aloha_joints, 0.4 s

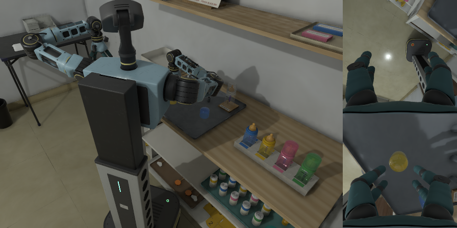R joints 65 18 -70 88 66 -100 112, 481 -38 108, 0 0 -100, 65 -76 0, 56, tips 19 -36 131, 19 36 131, -19 36 131, -19 -36 131. L joints 21 106 -2 129 -66 96 -53, 330 343 288, 0 0 -100, 0 -100 0, 112, tips 19 66 131, 19 -66 131, -19 -66 131, -19 66 131. Torso joints 721. Base. Camera -681 -446 893, 73 27 -62, 34 -94 0
[0.374, 1.842, -0.036, 2.246, -1.155, 1.675, -0.930, 1.00, 0.019, 0.066, 0.131, 0.019, -0.066, 0.131, -0.019, -0.066, 0.131, -0.019, 0.066, 0.131, 1.142, 0.318, -1.214, 1.529, 1.149, -1.747, 1.960, 0.50, 0.019, -0.036, 0.131, 0.019, 0.036, 0.131, -0.019, 0.036, 0.131, -0.019, -0.036, 0.131, 0.721, 0.000, 0.000, 0.000]

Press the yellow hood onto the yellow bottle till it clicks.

[0.375, 1.842, -0.037, 2.246, -1.154, 1.675, -0.930, 1.00, 0.019, 0.066, 0.131, 0.019, -0.066, 0.131, -0.019, -0.066, 0.131, -0.019, 0.066, 0.131, 1.118, 0.265, -1.250, 1.434, 1.111, -1.690, 1.911, 0.50, 0.019, -0.036, 0.130, 0.019, 0.037, 0.132, -0.019, 0.036, 0.132, -0.019, -0.036, 0.131, 0.721, 0.000, 0.000, 0.000]
